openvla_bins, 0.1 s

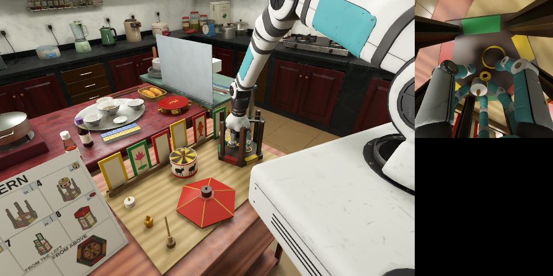R 125 21 1005, -1 81 59, -87 29 -41, 49, tips 0 -39 147, 44 -15 147, 9 14 149, -25 34 147, -35 -12 146. Base. Camera 642, -3 -83 -56

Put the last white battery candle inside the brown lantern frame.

128 128 128 128 128 128 82 128 128 128 128 128 128 129 129 128 128 128 128 128 128 128 128 128 128
